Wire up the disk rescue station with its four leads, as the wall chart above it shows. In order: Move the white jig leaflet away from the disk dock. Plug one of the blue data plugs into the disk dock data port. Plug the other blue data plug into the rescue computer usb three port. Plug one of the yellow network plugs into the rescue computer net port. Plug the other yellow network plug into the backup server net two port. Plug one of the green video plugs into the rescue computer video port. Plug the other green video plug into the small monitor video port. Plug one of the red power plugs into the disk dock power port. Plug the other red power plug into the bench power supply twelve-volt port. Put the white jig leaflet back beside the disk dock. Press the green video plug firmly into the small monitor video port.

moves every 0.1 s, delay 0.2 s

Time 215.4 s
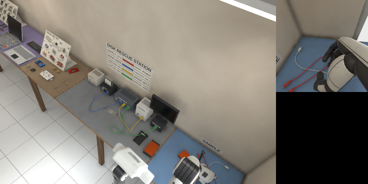C547 R665862395529581551578511438021t524537655i524597657m509562605r486557594l469555584e578725336

R506508523492483500500
R506507523493484500500
R506507524493483499500
R505507523493484499500
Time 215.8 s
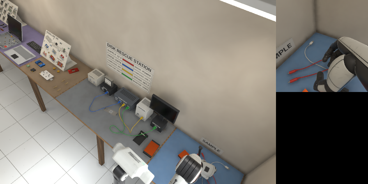C547 R667867406516587546591505459021t524537655i524597657m509562605r486557594l469555584e583729341

R505506523493485500500
R505506521494486500500
R505505519494486499500
R504504515496489499500
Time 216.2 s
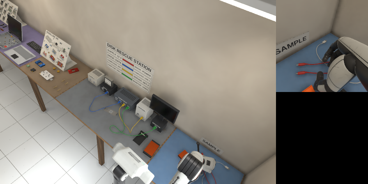C547 R668871416506592538598501481021t524537655i524597657m509562605r486557594l469555584e587733345

R503502510498493500500
R501500505499497500500
hold
hold
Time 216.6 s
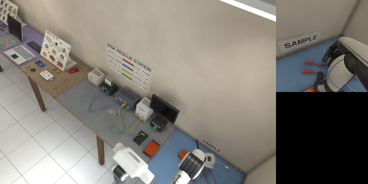C547 R669873421502594534600500493021t524537655i524597657m509562605r486557594l469555584e589736347

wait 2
R500499499
hold
R501499498
hold
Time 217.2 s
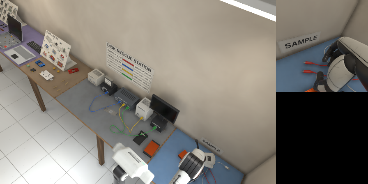C547 R669873421503594534600500493021t524537655i524597657m509562605r486557594l469555584e589736347

hold
hold
R503503504500499500500
R508509509
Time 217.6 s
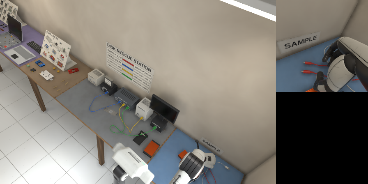C547 R670873421503594534600500493021t524537655i524597657m509562605r486557594l469555584e589736347

R514517515500498500500
R519522520
R520522522501498500500
R519520520501497499500
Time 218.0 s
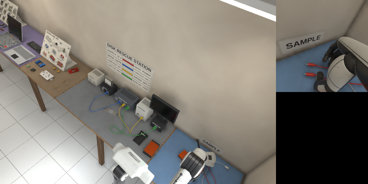C547 R675881427501594533600500495021t524537655i524597657m509562605r486557594l469555584e595744353

R513517513
R506512506
R506505503
R510501503
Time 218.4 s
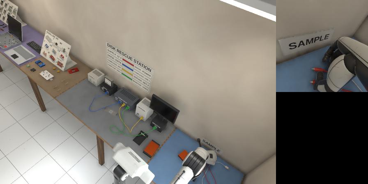C547 R681889434500594534600500498021t524537654i524597657m509562605r486557594l469555584e600753357

R517500503
R521500503
R515500501
R506500500
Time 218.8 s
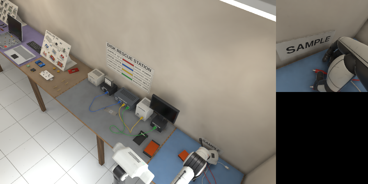C547 R688890435500594534600500498021t524537655i524597657m509562605r486557594l469555584e603757358

R500499500
R498499500
R496502500
R496504499
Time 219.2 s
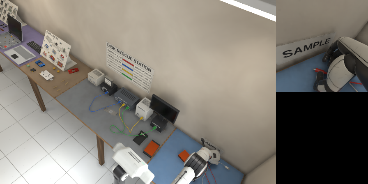C547 R689890435501594534600500498021t524537655i524597657m509562605r486557594l469555584e604758358

R497503499
Ri500499500
hold
hold
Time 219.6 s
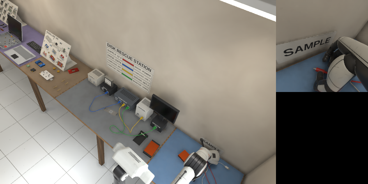C547 R689891436501594534600499498021t524537654i524597656m509562605r486557594l469555584e603758358

Rt500504500i500495500
hold
R497502499i500495500
R497502499500499501500i500495500
R497502499t500502500
R497501499500499500500t500502501i500496501
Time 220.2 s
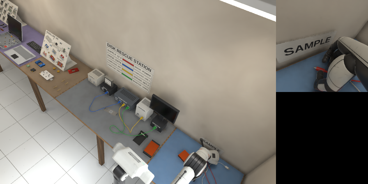C547 R688891436501594534600500499014t524541654i524591656m509562605r486557594l469555584e603757358

R497501499t500503501i501496501
R497501499500499500500t500503500i501495500
R496501499t500503500i501495500
R497501499500499500500t500503500i500495500
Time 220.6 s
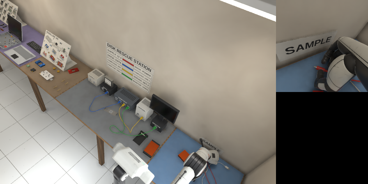C547 R687891436500594534600500500009t525544654i525587657m509562605r486557594l469555584e603757358

R497500499t500503500i500495500
R497500499500499500500t500503500i500495500
Rt500503500i501495500
Rt500503500i501495500
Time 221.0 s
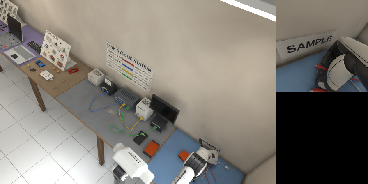C547 R686891436500594534600500501002t525548654i526581657m509562605r486557594l469555584e603757358

Rt500504500i500498500
Rt500509496i501492495m500500498r500500498l501501499
Rt502519490i503482488m500499495r500500496l501501497
Rt504526485i506475482r500500496l501501496
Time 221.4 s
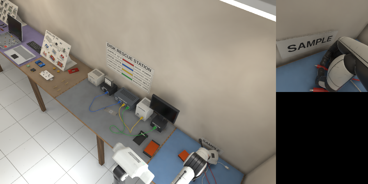C547 R686891436500594534600500502000t525550654i526578657m509562605r486557594l470555584e603756358

R500498499i504476484m500500495r500500496l501501496
R500493499501500499500t503526486i504475484m500500495r500500496l501501497
R499485499502500498500t503522488i504478487m500500496r500501496l500501497
R499478498502501498500t502519491i503482490m500500496r500501496l500501497
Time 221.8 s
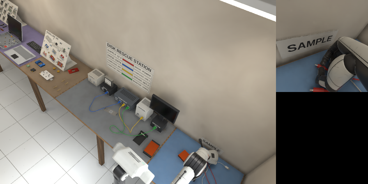C547 R686890436500594534600499502000t525552654i527577656m509561598r486557588l470557579e602756358

R498473497502501497500t502515493i503486492m500500496r500501496l500501497
R496467496503501496500t502513494i502488493m500500496r500501496l500501497
R493461495503501495500t502514493m500500496r499501496l500501497
R493454493504502494500t503517491i497486491m500501497l500501497
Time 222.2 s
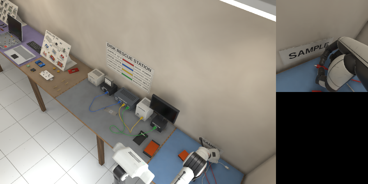C547 R685878435505592538600494500000t524551655i532576656m509561592r486558583l470558575e598748354

R492451493504502494500t504520489i501483489m500502498r499502498
R492449493504502494500t504522488i502480487m500502499
R493449493504501494500t504524486i504478485r500502499
R493447494504501493500t505527484i506476483
